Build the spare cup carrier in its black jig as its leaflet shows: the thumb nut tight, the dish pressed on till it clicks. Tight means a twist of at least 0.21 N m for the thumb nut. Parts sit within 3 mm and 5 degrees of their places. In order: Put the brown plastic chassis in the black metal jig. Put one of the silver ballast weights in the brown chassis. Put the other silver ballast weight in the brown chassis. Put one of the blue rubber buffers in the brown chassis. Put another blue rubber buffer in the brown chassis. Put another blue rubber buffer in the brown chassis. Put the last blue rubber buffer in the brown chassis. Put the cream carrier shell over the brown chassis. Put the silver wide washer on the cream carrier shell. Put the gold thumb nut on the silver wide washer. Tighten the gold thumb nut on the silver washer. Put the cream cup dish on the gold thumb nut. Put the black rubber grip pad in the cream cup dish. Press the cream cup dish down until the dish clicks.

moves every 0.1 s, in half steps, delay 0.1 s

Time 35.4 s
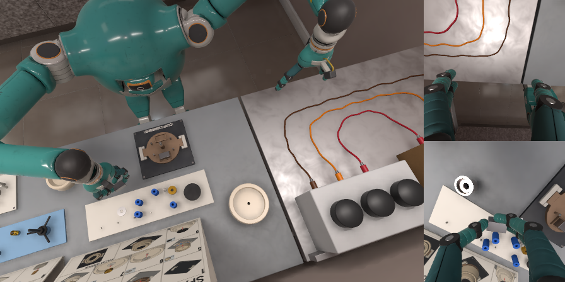C569 R419688289500600500561500579019t500481644i512508642m488527648e345636302 L564656359500600500404500471126t500575645i512426647m488426647e545606431

R563484603500526498500m500481495
R561486602500526498500i500502501m500481494
R561488602502526500500e574474493
R559492600502524500500
R554500593502522500500
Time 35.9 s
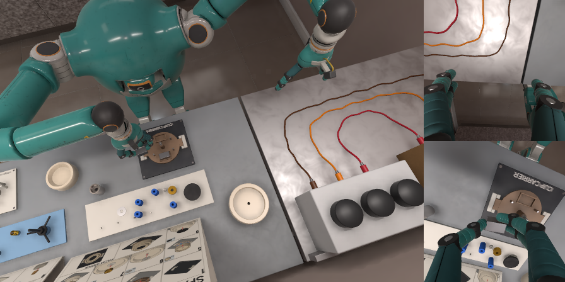C569 R436684318500600500578500562023t500479645i512511644m488525647e362631299 L564656359500600500404500471126t500575645i512426647m488426647e544606431

R545518578502518500500t500510497m500483495
R534536558502514498500
R519546531
R506542511
R500526502500500500500
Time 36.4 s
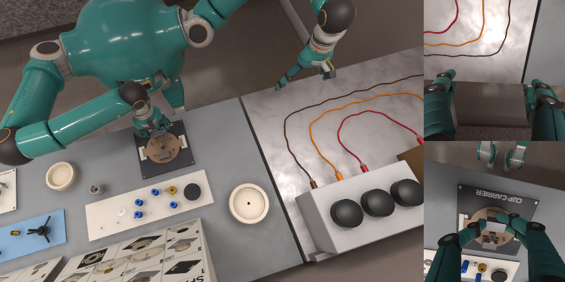C569 R445692333500600500585500552023t500479645i512512644m488525647e379632299 L564656359500600500404500471126t500575645i512426647m488426647e544606431

R500508500
hold
hold
R500502500499500496500
R500506500495500493500
R500510500495498493500
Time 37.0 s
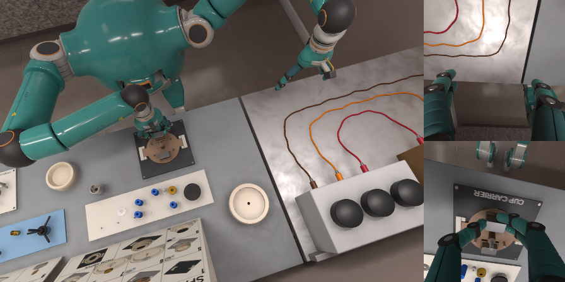C569 R446695334501600500585499552023t500479645i512512644m488525647e379634298 L564656359500600500404500471126t500575645i512426647m488426647e544606431

R500512500495498495500
R500512500
R500512500
hold
hold
